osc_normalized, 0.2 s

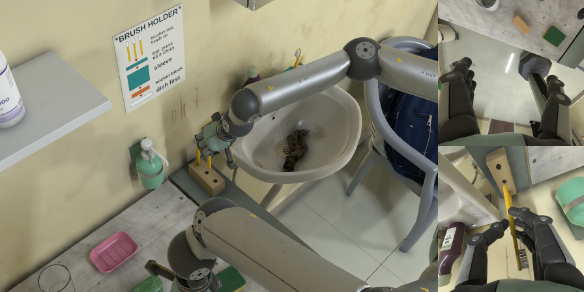R 736 -36 199, 48 -20 -85, 51 86 8, 7, tips 0 -12 145, 23 4 145, 0 13 148, -23 5 145. L 460 446 338, 0 0 -100, 0 -100 0, 126, tips 0 76 145, 23 -74 147, 0 -74 147, -23 -74 147. Base. Camera 233 755 1259, 34 -57 -75, -85 -53 1

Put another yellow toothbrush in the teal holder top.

[-0.132, 0.079, 0.111, 0.001, -0.002, -0.005, 1.00, 0.000, 0.000, 0.000, 0.000, 0.000, 0.000, 0.000, 0.000, 0.000, 0.000, 0.000, 0.000, -0.002, 0.003, -0.001, 0.000, 0.000, 0.000, -1.00, 0.000, 0.000, 0.000, 0.000, 0.000, 0.000, 0.000, 0.000, 0.000, 0.000, 0.000, 0.000, 0.000, 0.000, 0.000]
